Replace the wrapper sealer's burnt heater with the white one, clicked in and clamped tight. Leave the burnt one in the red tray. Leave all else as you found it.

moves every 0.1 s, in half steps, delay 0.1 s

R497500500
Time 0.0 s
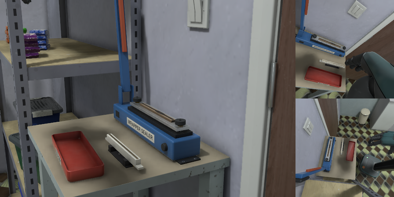C515 R422494449500600501599500510096t515488623i521606624m504606625r487607622l472604602e431448370

hold
Ri501500500r500489501l500498501
Ri502500500m501500500r500458494l502476507
Rm502500500r502436467l506446496
Rm502500500r503448447l507438468
Ri501500500r502475456l504461454
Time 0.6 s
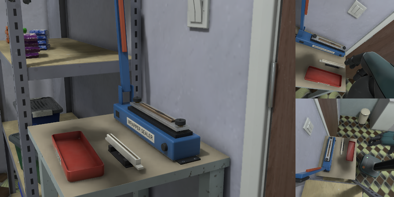C515 R422494449500600501599500510096t515488623i523605624m505606625r488564614l474578609e431448370

Rl502488462
Rl500500484
Ri500498501r500501495l501501494
R508510501500496500500t500506501i500491501m500494500e501500492
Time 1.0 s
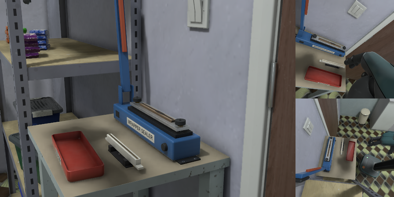C515 R422494449500600501599500510096t515488623i524605624m506606625r490539571l479539562e431448370

R527524502500490500500t500511501i500486501m500488500e504500479
R546540501500482500500t500511501i500488500m500488500e514512469
R560550500500478500500t500513500i500490499m500488500
R568560501500476500500t500513500i500489500m500488500
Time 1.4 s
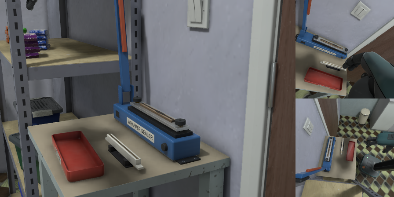C515 R429499449500600500598500519079t515499624i524591625m506595625r490540567l479539559e434451365

R574562502500474500500t500513500i500488500m500488500
R572564503500472500500t500513500i500487500m500488500
R571562502502472499500t500511500i500489500m500488500
R570562503502474499500t500510500i500495500m500489500e530570467
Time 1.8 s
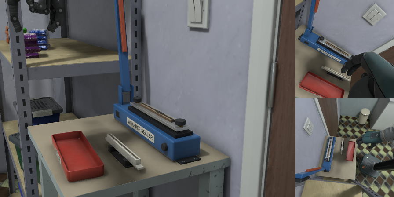C515 R442511449499600500594501535052t515513624i524578625m506582625r490540567l479539559e439460360

R568558501500476497500t500502500i500496500m500495500e526568471
R560554503499478498500t500502500m500497500e519556478
R552544503502480499500t500499500i500499500
R541536504502484499500t501510498i500495499m500494498r500500498l500500499
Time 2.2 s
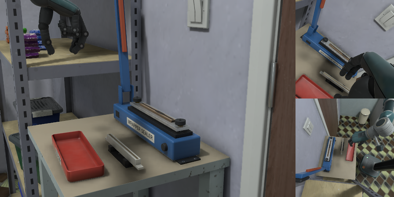C515 R458524449500600499585501552036t515520624i523571625m506572625r490540567l479539559e445474353

R534528502502488499500t500502500i501500500m500499500r500500499l500499500
R518518501500492500500t500508499i500496499m500496499l500499500
R508508501t499498501i500502501m500503501r500500501l500500501
hold
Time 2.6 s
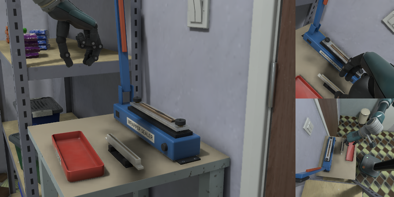C515 R465529449500600500581500559027t515526624i524568625m506568625r490540566l479539559e446478351

hold
R497498502t500498500i500501500
hold
R497498502
R495498504
hold
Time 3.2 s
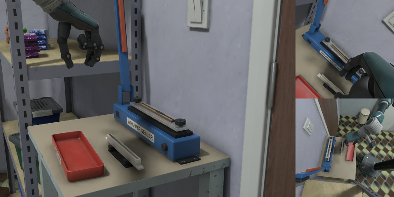C515 R465529449500600500581500559033t515523624i524571626m506571625r490540566l478539560e446478351

R495498504
hold
hold
R497500500
R498500497 B500500501
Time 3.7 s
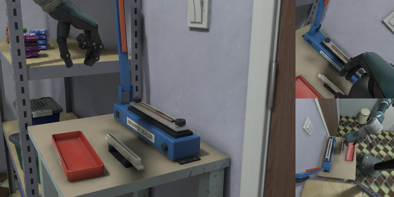C515 R464529450500600500581500559033t515523624i524571626m506571625r490540566l478539560e446478352

R498500494500502500500 B501500503
R497500492 B502500505
R497500490499504498500 B503500507
R499500486 B504501509
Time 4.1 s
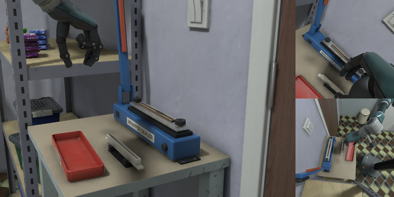C515 R464529449500600500581500559033t515523624i524571626m506571625r490540566l478539560e446478351

R497498482500504500500 B504501511
R497498480500504500500 B505501513
R496500475500506500500 B506501514
R498500471500506500500 B507501516
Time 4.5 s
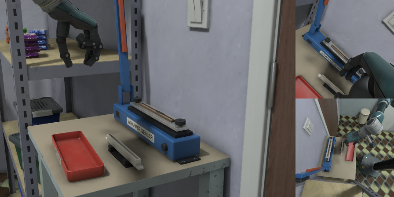C515 R464529450501600500581499559033t515523624i524571626m506571625r490540566l478539560e450477352

R499500468500508500500 B507501517
R498498467500508500500 B507501519
R495500464500508500500 B508501520
R497500462498508501500 B508501521
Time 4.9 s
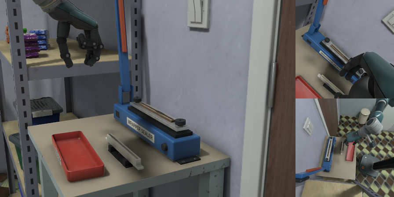C515 R464529449500600501581499559033t515523624i524571626m506571625r490540566l478539560e455477352

R497500460498510501500 B509501522
R496500458499510498500 B509501523
R496500458499510498500 B510502525
R498500457500508500500 B509502525
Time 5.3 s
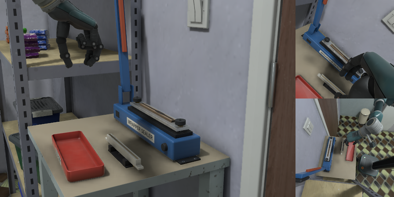C515 R464529449501600500581499558033t515523624i524571626m506571625r490540566l478539560e459477353

R496500455498510501500 B510502525
R495500454500510500500 B510501525
R495498454500510500500 B510501526
R498500454500510500500 B510501526
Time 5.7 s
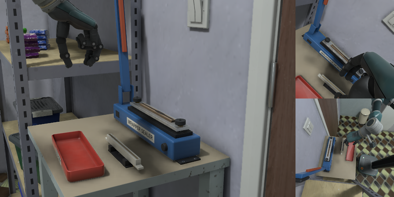C515 R464529450500600501581499559033t515523624i524571626m506571625r490540566l478539560e466477354

R496498455497510500500 B510502526
R496498455497510500500 B510502526
R496500455500510500500 B510502525
R496500455500510500500 B510501524
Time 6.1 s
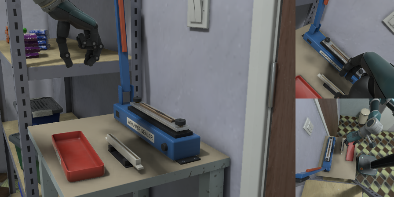C515 R464529450500600500581500559033t515523624i524571626m506571625r490540566l478539560e472477357

R498500457500510500500 B509501523
R497500460500508500500 B509501523
R494500462500508500500e492498466 B508502522
R495498464499508498500e492494469 B508502520
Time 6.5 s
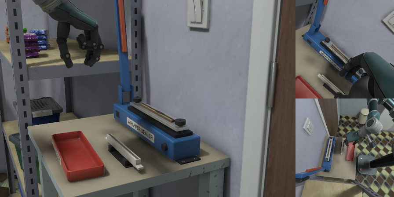C515 R464529450500600501581499559033t515523624i524571626m506571625r490540566l478539560e476477358

R498498467497508500500 B507501519
R497498470500506500500 B507501518
R498500471500506500500 B507501517
R498500474500506500500 B506501514
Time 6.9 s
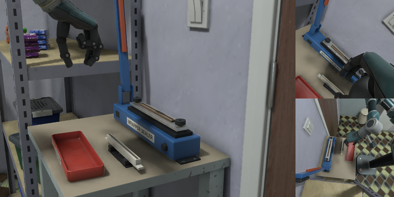C515 R464529450500600500581500559033t515523624i524571626m506571625r490540566l478539560e479477360

R496500478 B505500512
R496498481500504500500 B504500511
R495498484499504498500 B504500510
R496500488499504498500 B503501508
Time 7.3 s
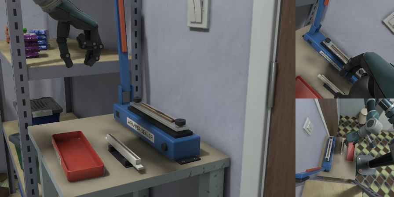C515 R464529450500600500581500559033t515523624i524571626m506571625r490540566l478539560e482477361

R497500492 B502501505
B501500503
R496498498
hold
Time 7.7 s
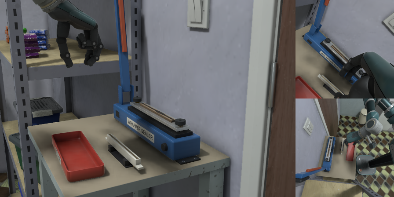C515 R464529451501600500580499559033t515523624i524571626m506571625r490540566l478539560e483477363

hold
hold
hold
R514506499500496500500
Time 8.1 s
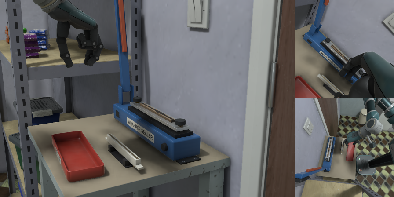C515 R464529450501600500580499559033t515523624i524571626m506571625r490540566l478539560e483477362

R536514498500492500500
R559524496500490500500
R575530496500486500500
R588534497500482500500
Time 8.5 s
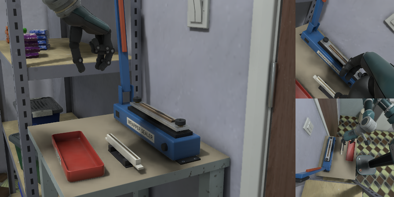C515 R473533450501600500577500564033t515523624i524571626m506571625r490540566l478539560e483481357

R595536496500482500500
R599538496502482499500
R599538496502480499500
R599538496502480499500e494516482
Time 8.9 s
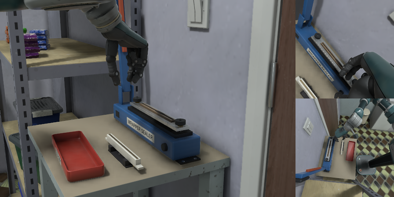C515 R496541448500600500566500575033t515523624i524571626m506571625r490540566l478539560e480489347

R598536497500482500500
R592534496500482500500
R583534498502484499500
R568532497502486499500
